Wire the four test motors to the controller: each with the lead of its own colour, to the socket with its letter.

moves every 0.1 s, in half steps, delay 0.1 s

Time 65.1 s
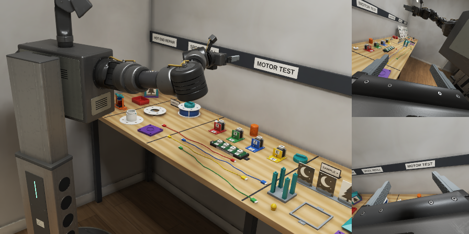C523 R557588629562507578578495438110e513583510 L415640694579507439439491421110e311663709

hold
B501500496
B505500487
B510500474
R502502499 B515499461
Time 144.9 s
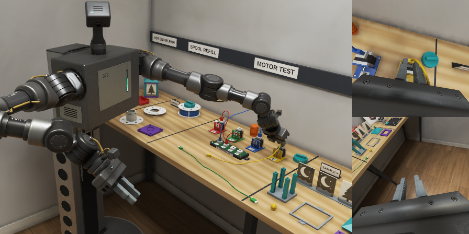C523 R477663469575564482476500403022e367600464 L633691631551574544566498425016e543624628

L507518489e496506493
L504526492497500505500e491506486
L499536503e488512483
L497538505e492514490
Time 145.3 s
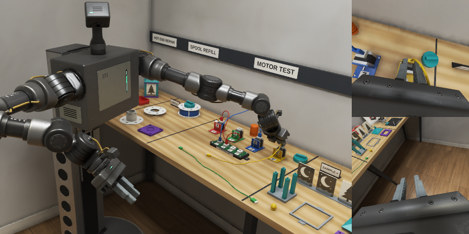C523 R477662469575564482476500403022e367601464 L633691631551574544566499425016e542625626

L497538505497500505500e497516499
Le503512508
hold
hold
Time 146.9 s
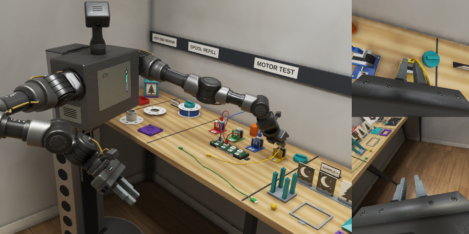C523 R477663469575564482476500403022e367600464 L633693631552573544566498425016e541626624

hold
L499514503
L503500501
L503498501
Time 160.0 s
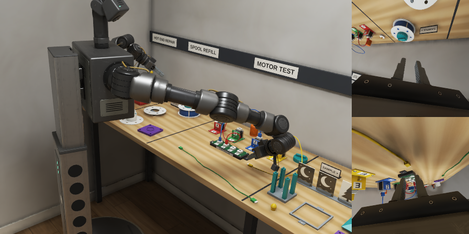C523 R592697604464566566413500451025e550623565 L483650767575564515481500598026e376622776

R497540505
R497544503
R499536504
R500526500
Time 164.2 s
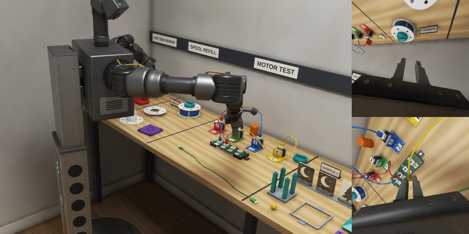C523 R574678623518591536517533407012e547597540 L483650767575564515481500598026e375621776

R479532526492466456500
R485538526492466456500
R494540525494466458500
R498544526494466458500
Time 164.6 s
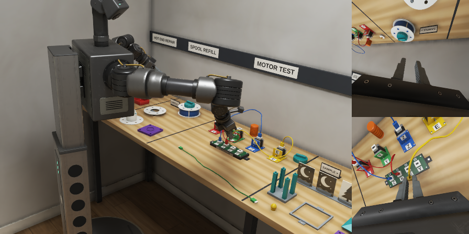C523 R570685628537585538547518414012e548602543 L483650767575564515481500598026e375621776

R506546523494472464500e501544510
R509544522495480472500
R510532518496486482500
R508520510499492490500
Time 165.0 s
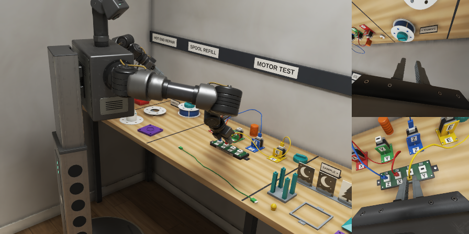C523 R571694633548577542565501424012e548610546 L483650767575564515481500598026e375621776

R506510504
R503508501501498497500
hold
hold
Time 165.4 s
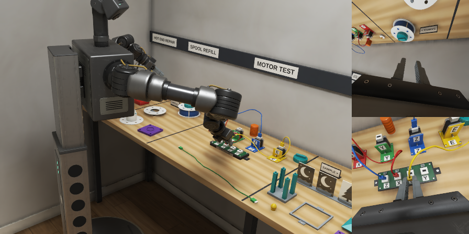C523 R572696634550575544567499426012e548614546 L483650767575564515481500598026e375621776

hold
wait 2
R506500506 Le495490497
R515500512
R518500517
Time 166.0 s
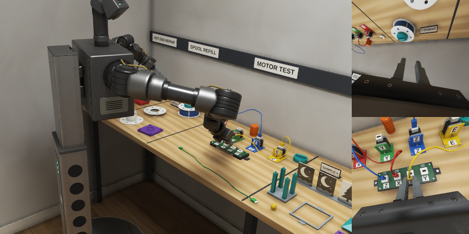C523 R572696634550575544567499426012e548614547 L483650767575564515481500598026e375620775

R516504516
R513504515
R511508507
R505508503
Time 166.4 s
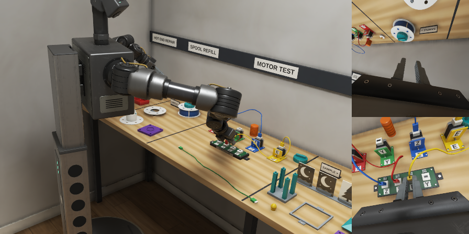C523 R576697638550575544567499426012e549614550 L483651767575564515481500598026e375620775

R500508500
R498510501
R498510501
R499510498
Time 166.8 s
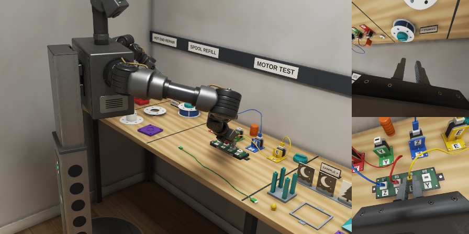C523 R576699638550575544567499426012e549615551 L483650767575564515481500598026e375620775

R497512499
R492514503498500501500
R489516506
R497518497
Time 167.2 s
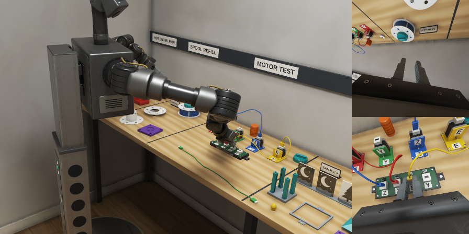C523 R576699638551574544566499425012e548616550 L483650767575564515481500598026e375620775

R507520489
R504526492
R497528499
hold
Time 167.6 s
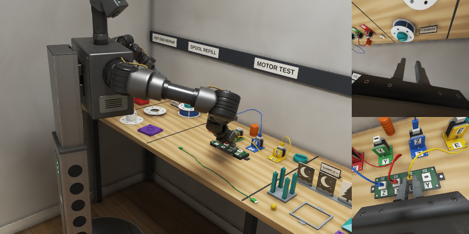C523 R576700638550574545567499426012e548617550 L483650767575564515481500598026e374620775

R496520501
hold
hold
R498508501
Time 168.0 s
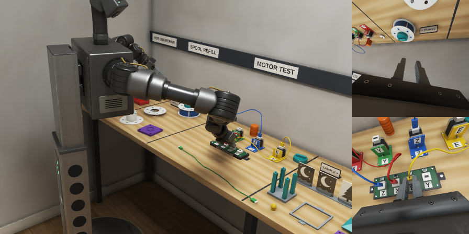C523 R576701638552573544566499425012e548617550 L483650767575564515481500598026e375620775

R500498500
R500496500
hold
hold
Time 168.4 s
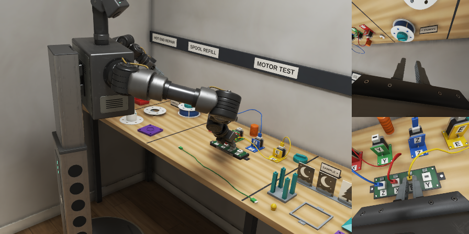C523 R576701638550575544567499426012e548616551 L484651767575564515481500598026e375620775

R500496500500500500510
hold
hold
hold
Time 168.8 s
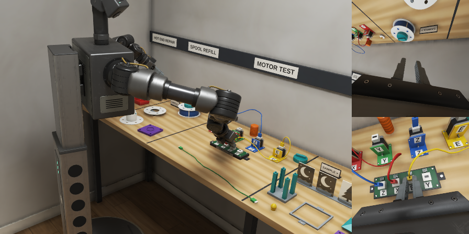C523 R576700638549575543567499426014e549616551 L484650767575564515481500598026e375620775

R497498499
R489484491501502502500
R477464480501504504500
R461446471502510512500e501454478
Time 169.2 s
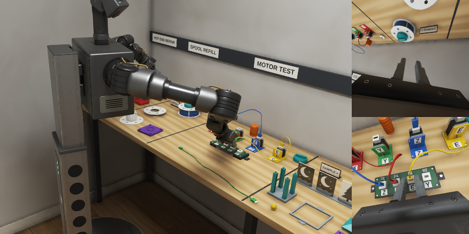C523 R575699637549575543567499425022e549615550 L483650767575564515481500598026e375620775

R449442468503516520500e502446487
R446458478504524532500e504452501
R450480489505530540500
R453496497504534545500
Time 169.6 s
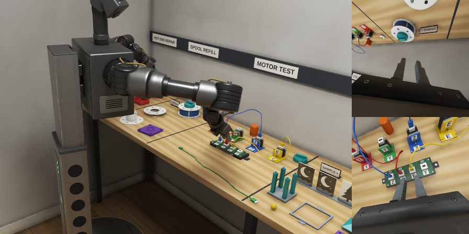C523 R566689632543580541558510419022e549606547 L483650767575564515481500598026e375620775

R454502501504536545500
R452502501504534545500
R452500501504534543500
R452500501506534542500
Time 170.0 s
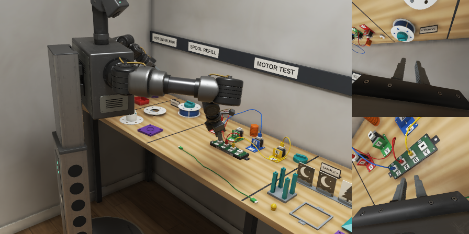C523 R556688632526590535531527409022e550603550 L484650767575564515481500598026e374620775

R453500503506534542500
R451500504506534544500
R451498506506532544500
R449498506506534544500e497510484
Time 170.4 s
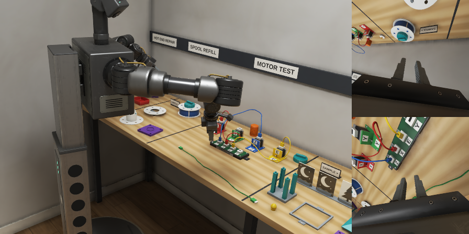C523 R546688632506594535498535406022e550604550 L483650767575564515481500598026e374620775

R449498504506534544500e496508482
R449496504506532542500e494514483
R448494507506532544500
R448494507506534542500
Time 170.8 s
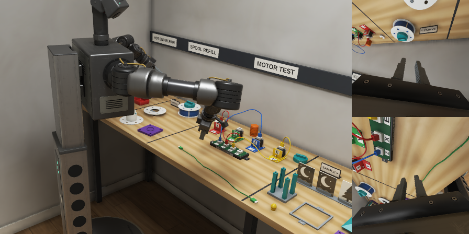C523 R536687633486591540466533412022e549606547 L483651767575564515481500598026e375620775

R447498505506534544500
R448496507506534544500
R446500510508534542500
R446512516508532542500
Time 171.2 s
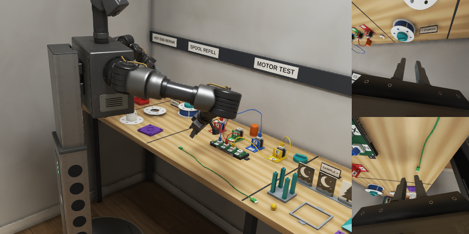C523 R525686635470582548437521425022e547612541 L483650767575564515481500598026e374619775

R451528523506530538500
R462538525504522530500
R474538523503514520500
R485528518503508509500
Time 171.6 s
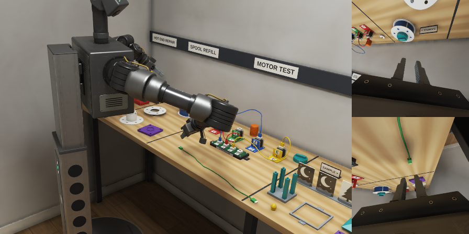C523 R515691639461571558420504441022e544622539 L483650767575564515481500598026e374619775

R491520509502506506500
R495510504
R499506503
hold
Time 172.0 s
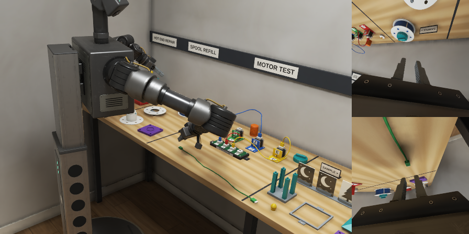C523 R513696641459568561417500445022e543627540 L483650767575564515481500598026e374619775

hold
hold
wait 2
R500514500
R499528503
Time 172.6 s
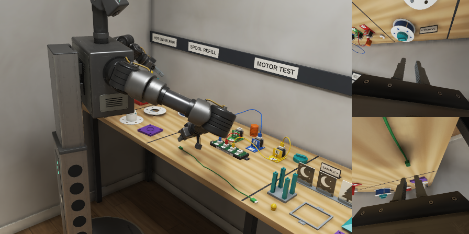C523 R513696641460568561417500444022e543628540 L483650767575564515481500598026e374619775

R497540503
R497542503
R498538501
R500528500
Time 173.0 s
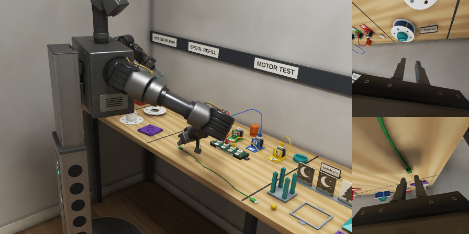C523 R513703642459568561417500444022e542632542 L483650767575564515481500598026e374619775

R500518500
R500512500
R500506500
hold
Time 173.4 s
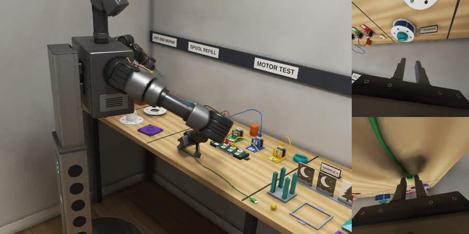C523 R513708642459568561417500444022e541634543 L483650767575564515481500598026e374619775

R500502500500500500478
hold
hold
hold
hold
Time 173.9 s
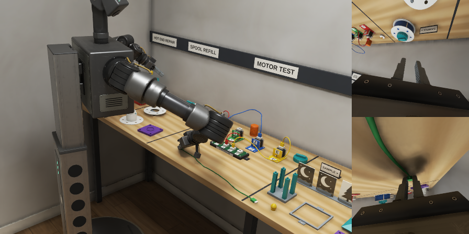C523 R512708642459568561417500444012e541635542 L483650767575564515481500598026e374619775

hold
R501498502
R500484500
R500466500
R502456499
